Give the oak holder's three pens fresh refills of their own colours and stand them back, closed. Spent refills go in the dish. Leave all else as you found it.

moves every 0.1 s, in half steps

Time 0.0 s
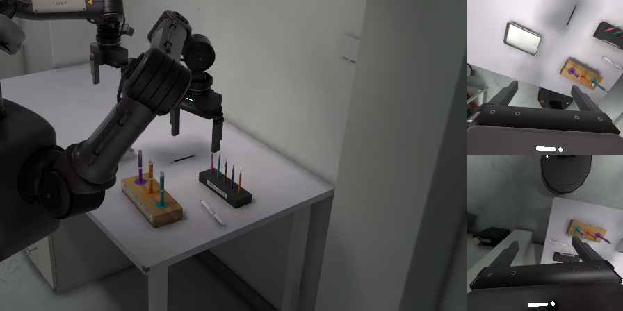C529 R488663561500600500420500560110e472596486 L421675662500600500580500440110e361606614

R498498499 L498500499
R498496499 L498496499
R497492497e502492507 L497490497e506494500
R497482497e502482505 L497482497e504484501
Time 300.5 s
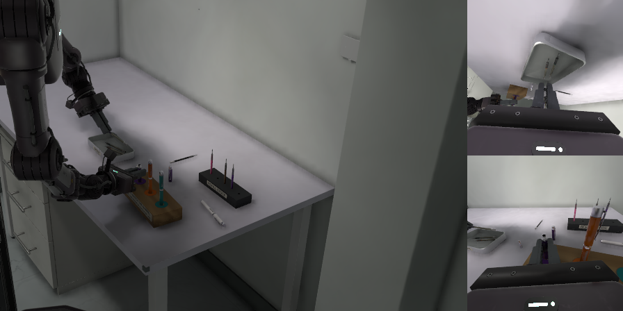C529 R447730638557521580581499442009e404661530 L410732703555572458559502581005e348612701

hold
L499498497500500500500
hold
hold
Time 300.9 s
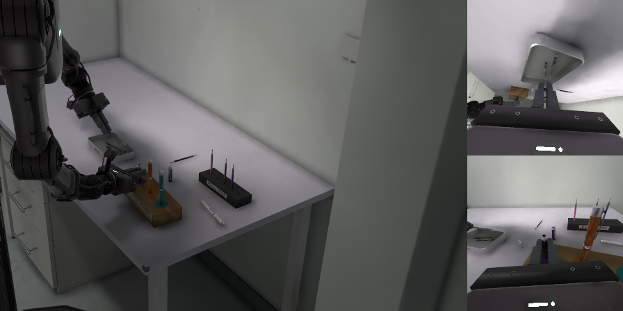C529 R447730638557521580581499442009e404661530 L410733702556571458560500580005e349612701

L499504497
L499512497
L499522497e517520500
L499528497500502500500
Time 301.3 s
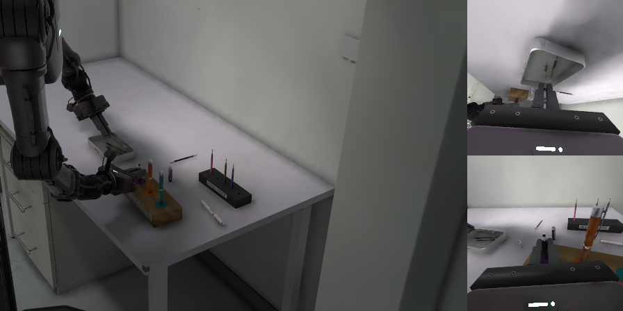C529 R447730638557521580581499442009e404661530 L410736702556571458560500580005e350614701

L500528500
L499528497502500501500e518524496
L497520497e515516499
L498510499500500500512e511510500
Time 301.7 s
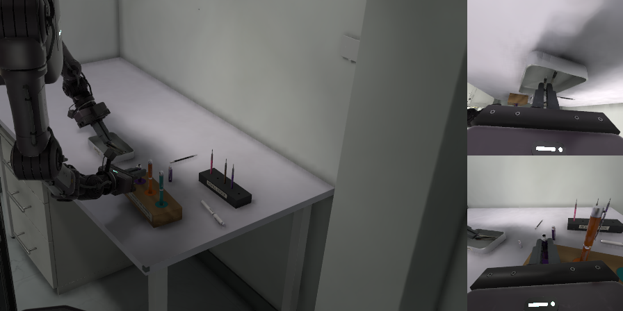C529 R447730638557521580581499442009e404661530 L410741702556571458561500579005e354619700

L496506499
L499502497
hold
L499498497502500501500
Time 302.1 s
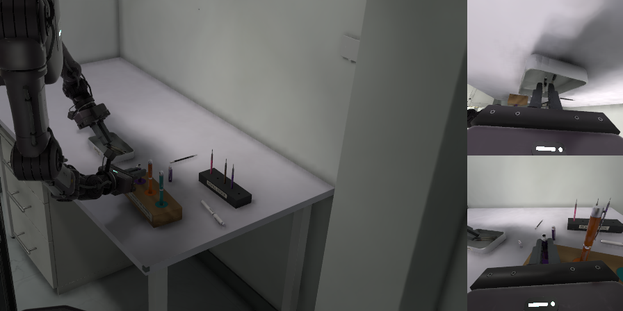C529 R447730638557521580581499442009e404661530 L410742702556571457561500579017e355620700

hold
L498496499
L496486500
L493474502499498502500
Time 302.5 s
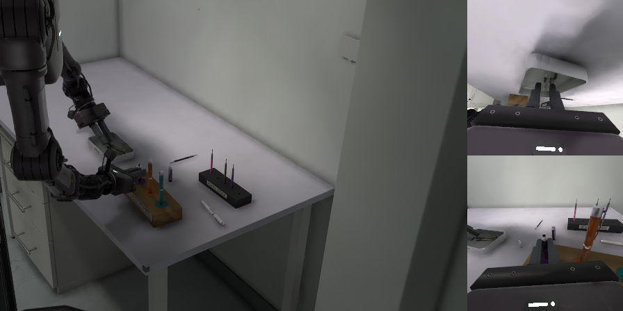C529 R447730638557521580581499442009e404661530 L410741702555572458561500579017e354619701

L493460502493492506500
L496452494482482513500
L507454481469468525500
L520464465458456538500
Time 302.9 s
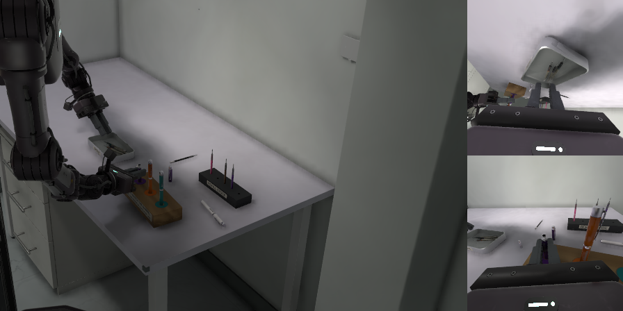C529 R447730638557521580581499442009e404661530 L410733701553572456548517586017e352610704

L536472449454448543500
L548480439453444544500
L557484434455444545500
L563486434459444542500
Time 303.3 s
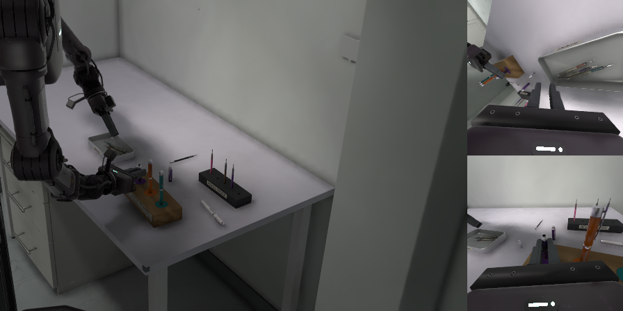C529 R447730638557521580581500442009e404661530 L420728689548573451500556583017e352609704

L569486436461442541500e491542478
L573486438464442540500
L576486439465442536500
L580486440466442534500
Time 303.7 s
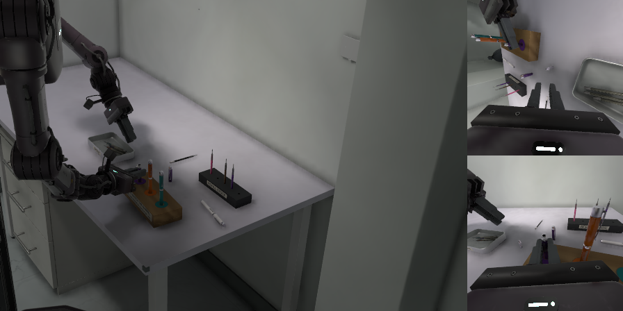C529 R447730638557521580581499442009e404661530 L436726676548573452450568553017e351620698

L586486442466442534500
L589486446467442532500
L590486448468442533500
L589484450469444531500
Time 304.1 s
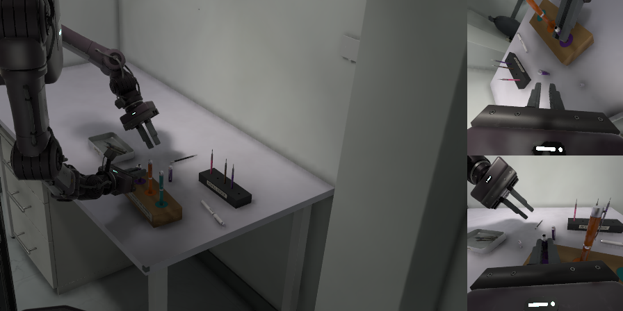C529 R447730638557521580581500442009e404661530 L456723664550574455419559507017e356634691

L593484452471446532500
L595484452471448532500
L598482456473450533500
L600482456477452532500
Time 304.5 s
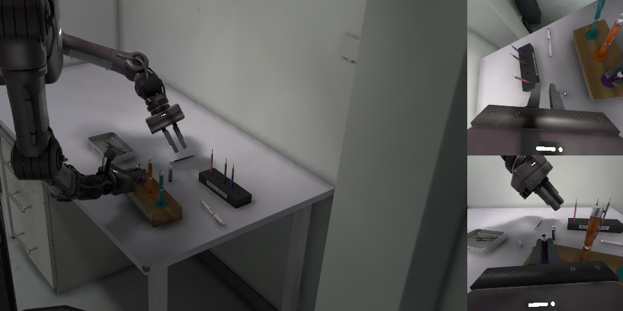C529 R447730638557521580581500442009e404661530 L477720654549576458414535462017e371646681

L602482457482454532500
L600482456484456532500e610526447
L596480455487460529500e610514445
L589482456491466524500
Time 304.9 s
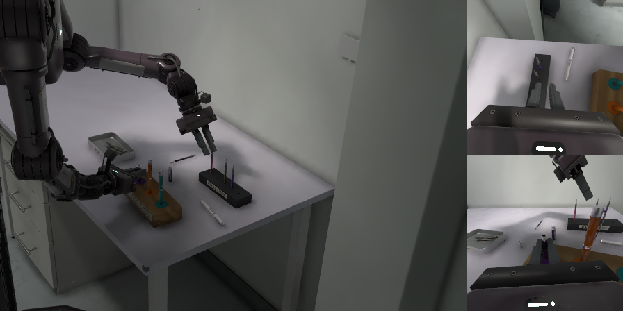C529 R447730638557521580581500442009e404661530 L500716645543582463427508433017e394652670

L566486467496474518500
L541488477498482510500
L518494487500492504500
L504498495499498502500
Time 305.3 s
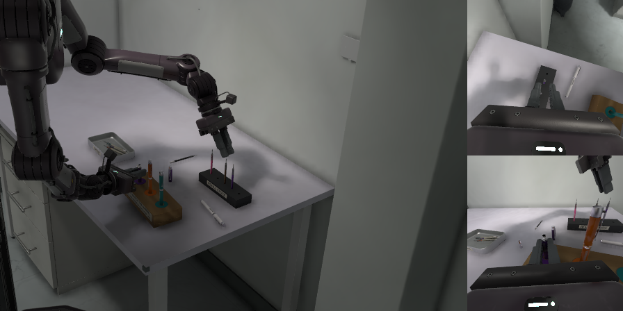C529 R447730638557521580581500442009e404661530 L510714639540585467436500423017e406651665

L498498499
hold
hold
L501504496
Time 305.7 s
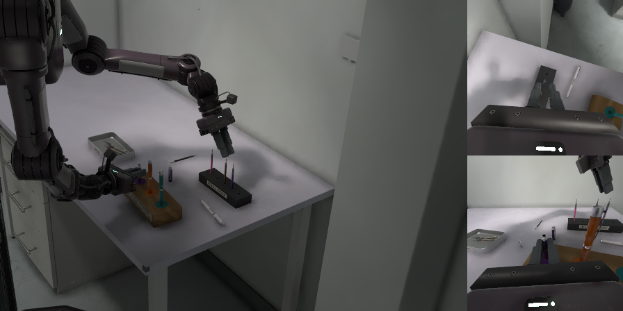C529 R447730638557521580581499442009e404661530 L510714639540585466436500423017e406651665

L505512493
L509522488
L515530484
L515532482
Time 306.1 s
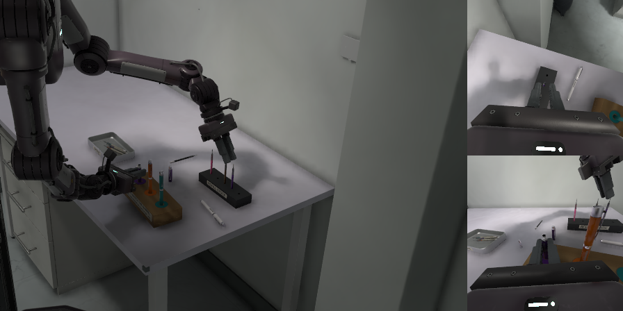C529 R447730638557521580581499442009e404661530 L513719637540585466436499423017e409650663

L514530486
L511522489
L505512491501500498483
hold
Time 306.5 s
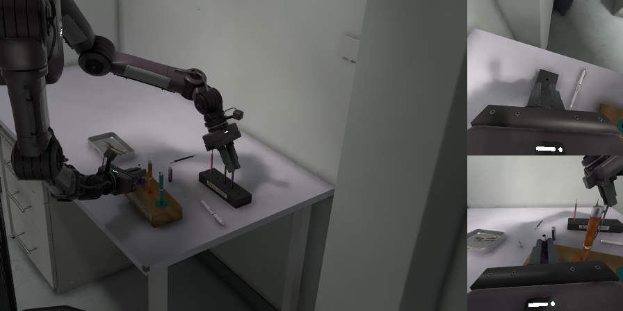C529 R447730638557521580581500442009e404661530 L516725635540585466436500423017e412650661

L498500499
hold
hold
hold
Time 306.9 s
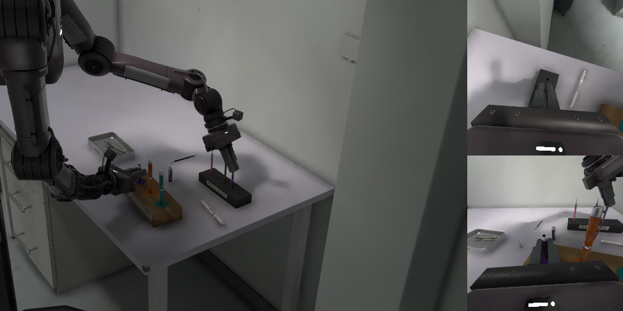C529 R447730638557521580581499442009e404661530 L516725635540585467436500423005e412650661

L499496497
L499488497
L497476497
L494458498
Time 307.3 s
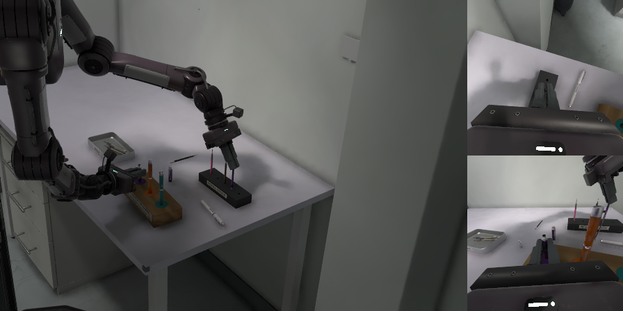C529 R447730638557521580581500442009e404661530 L515721635541585467436500423005e412650661

L489442500499502497500
L471434502495506490500
L450436503493510485500
L419448506489512483500
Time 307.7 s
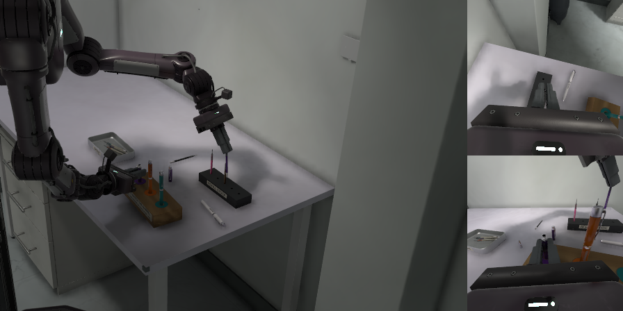C529 R447730638557521580581500442009e404661530 L508708636546580462433503426005e402652665

L397460508485512482500
L384474508485510484500e380508519
L380480506483510487500e380500513
L378484506483510489500e381488509
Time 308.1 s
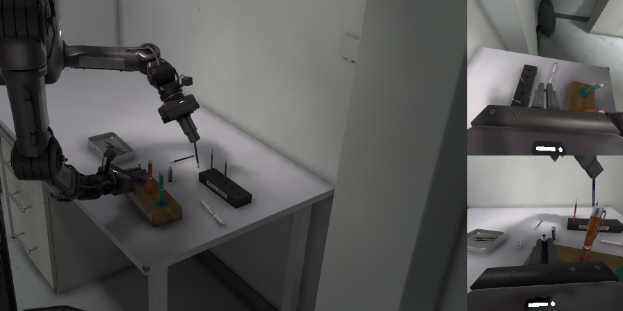C529 R447730638557521580581499442009e404661530 L483702638551570450428502431005e376654670

L378484507485508490500e382478507
L376486507486506491500e382468501
L376488505488506491500e386462491
L381492504491504495500
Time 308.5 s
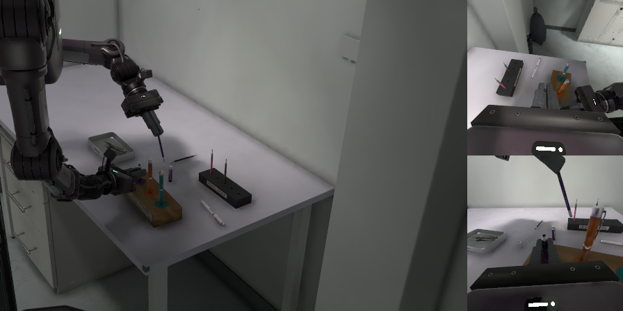C529 R447730638557521580581499442009e404661530 L456699640552562441425501434005e350647670

L392498502495502496500
L421504500496500499500
L449508498
L475504497
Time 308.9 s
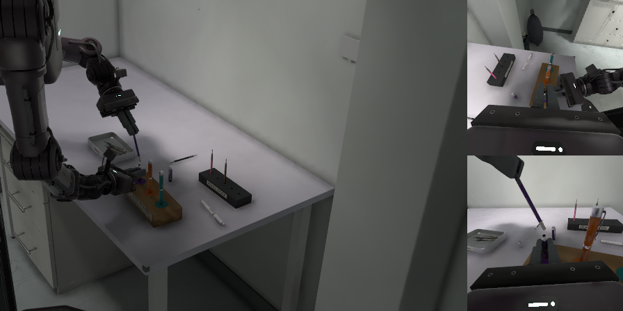C529 R447730638557521580581499442009e404661530 L441700641553560440425500434005e335639666

hold
hold
hold
L498500499
hold
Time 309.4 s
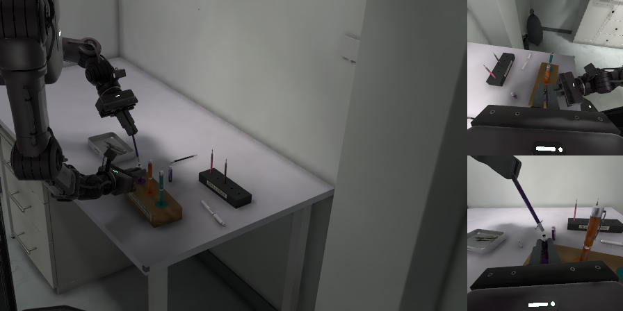C529 R447730638557521580581499442009e404661530 L440700641553560440425500434005e335639666

L499500497
L501504496
L501508496
L501508498
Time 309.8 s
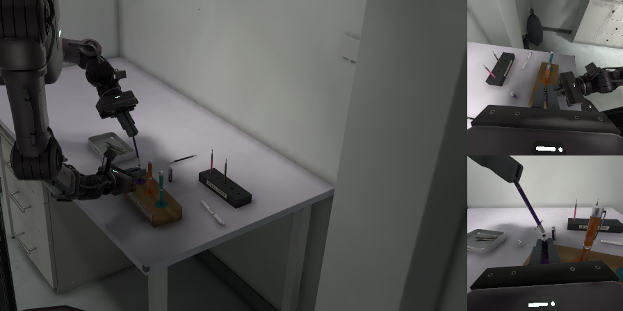C529 R447730638557521580581499442009e404661530 L441701640553560440425500434005e335639666

L499508497
L499508497
L498506499
hold
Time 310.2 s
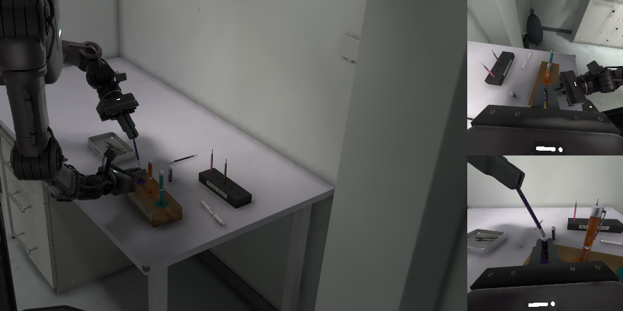C529 R447730638557521580581500442009e404661530 L441703640553560439425500434005e336640666

L496502500
L495502502
L495502502
L492500504
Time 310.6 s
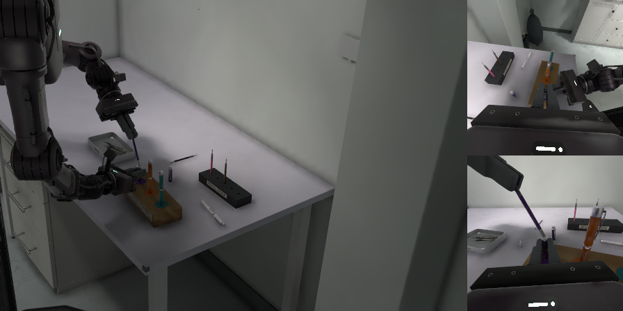C529 R447730638557521580581499442009e404661530 L440704641553559439425500434005e335640666

L498498499506500507500
L509496488516500515500
L517496478525500520500
L518496475525500520500
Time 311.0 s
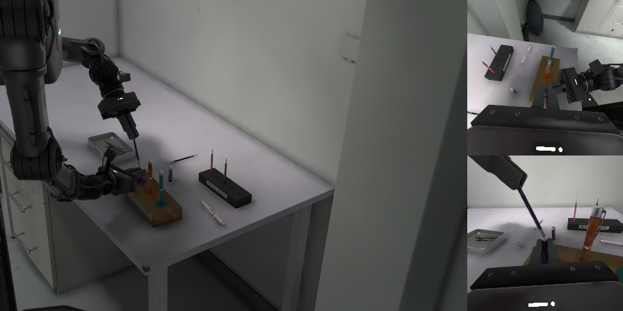C529 R447730638557521580581500442009e404661530 L442703639547571447425500434005e337640668

L518500475522500521500
L518502475524500522500e551528511
L513502482520500516500e543522505
Le520510503
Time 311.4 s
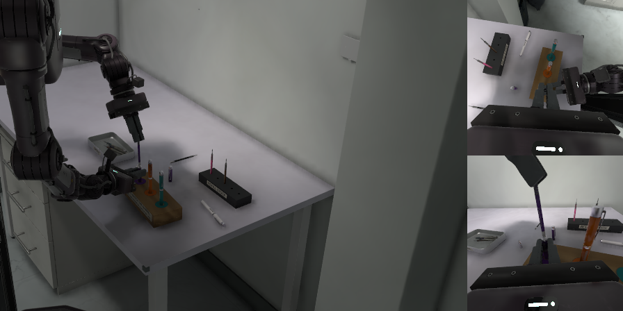C529 R447730638557521580581500442009e404661530 L446704635535585460425500434005e347645671

L500498496
hold
hold
L499498497
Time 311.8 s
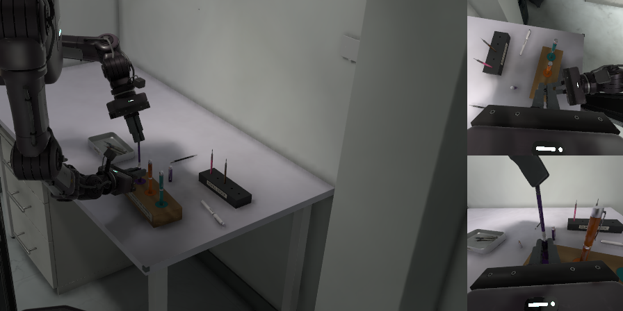C529 R447730638557521580581500442009e404661530 L446704635534585461425500434005e348645671

hold
L500498496
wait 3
L500504496
L500512496
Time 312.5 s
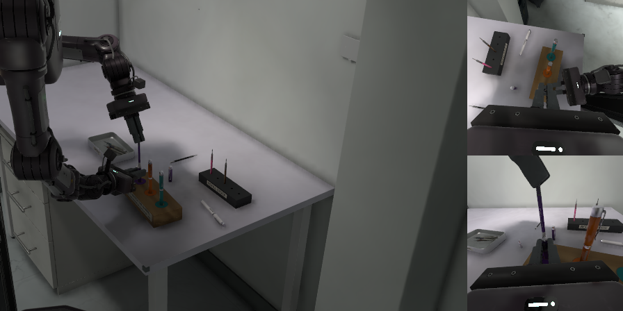C529 R447730638557521580581500442009e404661530 L446704635535585461425500434005e348645671

L499526497
L499538497
L499546497
L499552497
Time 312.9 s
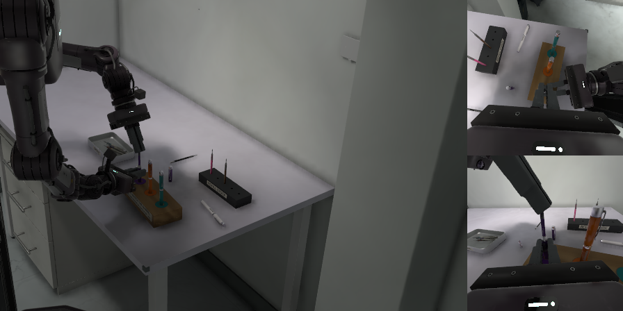C529 R447730638557521580581499442009e404661530 L446713634535585460425500434005e347646669

L499548497
L499540497
L499526497
L499514497500500500517
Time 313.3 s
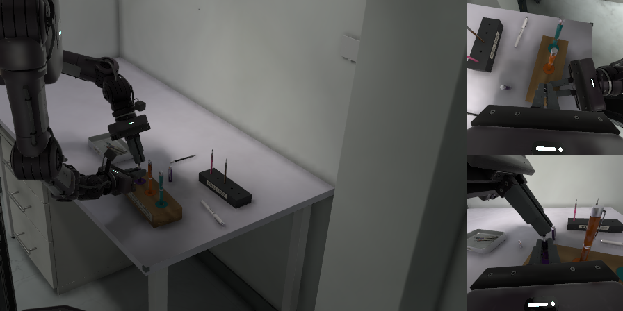C529 R447730638557521580581500442009e404661530 L446721634535585460425500434005e348647667

hold
L499500497
hold
hold
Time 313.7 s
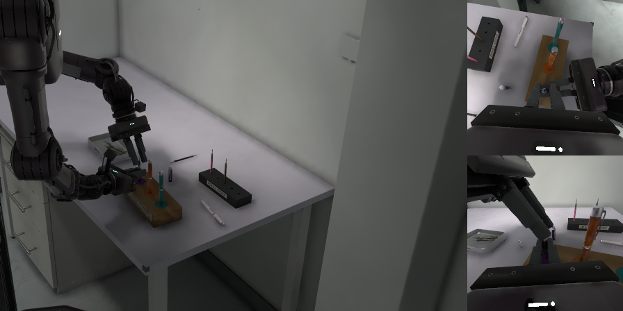C529 R447730638557521580581499442009e404661530 L446722634535585460425500434022e348648667

hold
L498498499
L498490499
L496478500502498501500
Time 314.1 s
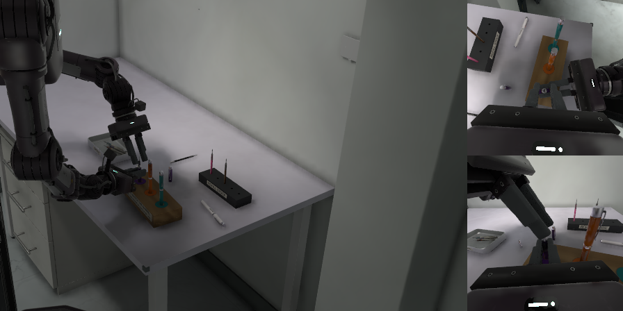C529 R447730638557521580581499442009e404661530 L446720634535585460425500434022e348647667

L493464506500494504500
L493456514498486512503
L491466524497470525500
L491482535496452533500
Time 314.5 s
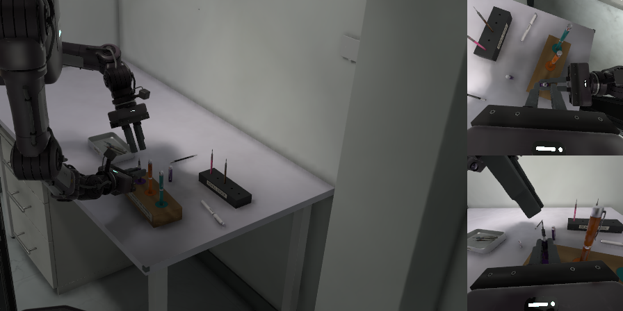C529 R447730638557521580581499442009e404661530 L444713639530589465438490422023e348647669

L491506546495436537500
L492524550496426539500e522520481
L493536553496418533500e514520469
L494540551498412527500
